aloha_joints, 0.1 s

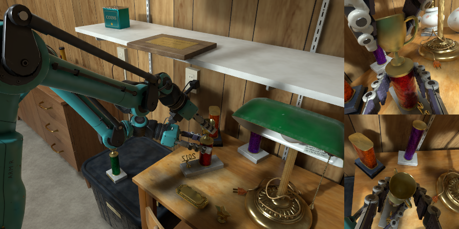R joints -10 21 123 -26 52 38, 695 -154 188, 66 -24 -72, -34 -94 0, 45. L joints -15 49 149 67 41 -72, 699 -154 103, 58 -77 -26, -80 -60 0, 45. Torso joints 14. Camera 63 -593 658, 63 60 -49, 69 -72 0
[-0.256, 0.860, 2.603, 1.168, 0.709, -1.260, 0.39, -0.170, 0.370, 2.147, -0.449, 0.914, 0.667, 0.39, 0.014]

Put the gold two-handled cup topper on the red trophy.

[-0.256, 0.858, 2.603, 1.166, 0.708, -1.259, 0.24, -0.172, 0.378, 2.152, -0.456, 0.919, 0.678, 0.68, 0.014]
